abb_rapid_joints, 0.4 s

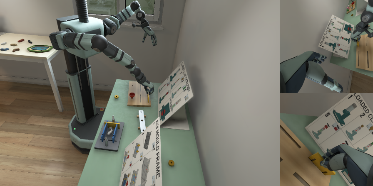R joints 103 -8 39 74 18 5 -34, 566 83 64, 0 1 -100, 81 58 1, 2, tips 13 35 104, 18 50 106, 3 50 105, -9 34 56. L joints 167 69 48 135 77 -6 -28, 400 299 330, 0 0 -100, -100 0 0, 81, tips 13 10 103, 18 -89 104, 3 -89 105, -11 -90 102. Torso joints 765. Base. Camera 1057 -772 792, -44 67 -60, 81 58 6
T_ROB_R: MoveAbsJ [102.8,-7.7,39.4,73.9,18.4,5.3,-34.4], vmax, fine, tool0;
T_ROB_R: g_MoveTo 2.3;
T_ROB_R: Set_thumb [12.8,34.9,104.4];
T_ROB_R: Set_index [18.1,49.7,105.8];
T_ROB_R: Set_middle [3.0,49.8,105.0];
T_ROB_R: Set_ring [-8.8,34.0,55.5];
T_ROB_L: MoveAbsJ [166.7,68.6,47.8,134.8,77.3,-6.3,-28.3], vmax, fine, tool0;
T_ROB_L: g_MoveTo 80.6;
T_ROB_L: Set_thumb [12.6,10.3,103.3];
T_ROB_L: Set_index [17.7,-89.0,104.3];
T_ROB_L: Set_middle [3.3,-89.5,105.3];
T_ROB_L: Set_ring [-10.6,-90.1,102.1];
Set_torso [765.2];
Set_base [0.0,0.0,0.0];

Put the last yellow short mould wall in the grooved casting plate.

T_ROB_R: MoveAbsJ [106.0,-6.7,39.7,75.7,17.5,2.6,-36.0], vmax, fine, tool0;
T_ROB_R: g_MoveTo 0.0;
T_ROB_R: Set_thumb [12.1,40.8,102.3];
T_ROB_R: Set_index [17.8,45.6,104.6];
T_ROB_R: Set_middle [3.2,46.8,103.8];
T_ROB_R: Set_ring [-8.8,34.0,55.6];
Set_base [0.1,0.1,0.0];
